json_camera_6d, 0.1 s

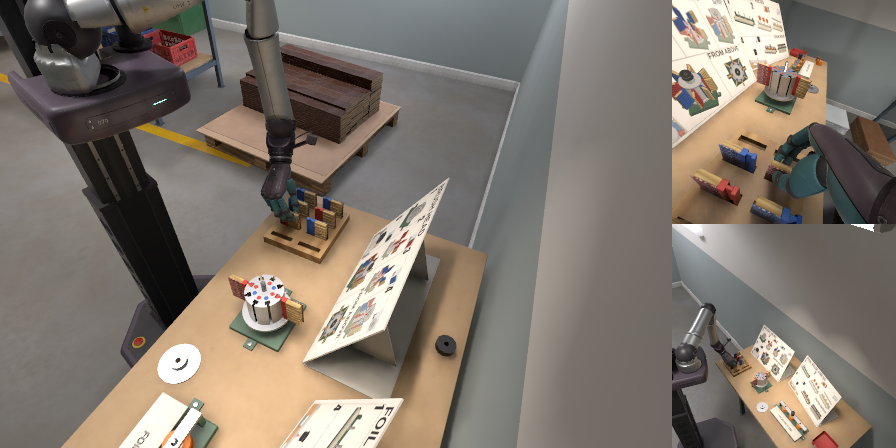R -118 -29 1013, 31 78 55, -43 63 -65, 11, tips 15 34 125, 24 59 126, 7 60 126, -10 40 66, -21 39 59. Base. Camera 1625, 3 -71 -71
{"arm": {"position": [-0.118, -0.029, 1.013], "rotation": [0.847, 0.037, -0.531, -0.433, 0.628, -0.647], "gripper": 0.011, "thumb": [0.015, 0.034, 0.125], "index": [0.024, 0.059, 0.126], "middle": [0.007, 0.060, 0.126], "ring": [-0.010, 0.040, 0.066], "little": [-0.021, 0.039, 0.059]}, "base": [0.000, 0.000, 0.000]}

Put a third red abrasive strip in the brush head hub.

{"arm": {"position": [-0.116, -0.026, 1.016], "rotation": [0.847, 0.037, -0.531, -0.432, 0.629, -0.646], "gripper": 0.000, "thumb": [0.015, 0.036, 0.124], "index": [0.024, 0.054, 0.126], "middle": [0.007, 0.055, 0.125], "ring": [-0.010, 0.040, 0.066], "little": [-0.021, 0.039, 0.059]}, "base": [0.000, 0.000, 0.000]}
